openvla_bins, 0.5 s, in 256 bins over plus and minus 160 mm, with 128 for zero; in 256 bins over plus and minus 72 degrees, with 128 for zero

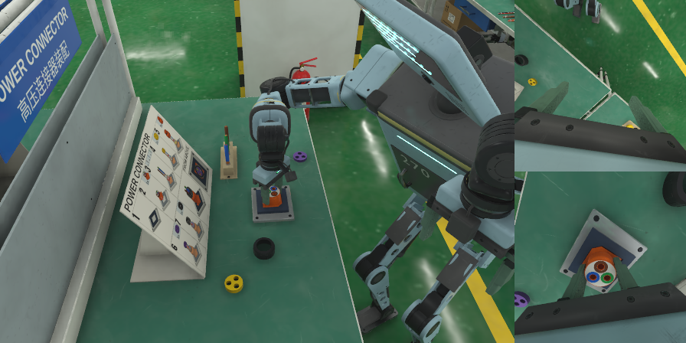R 44 69 1214, 4 75 66, -65 52 -55, 47. L 307 131 628, 3 75 66, 54 54 -64, 110. Base. Camera 898, -3 -75 -66

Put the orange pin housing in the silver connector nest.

128 124 125 128 128 128 148 128 128 128 128 128 128 255 128 128 128
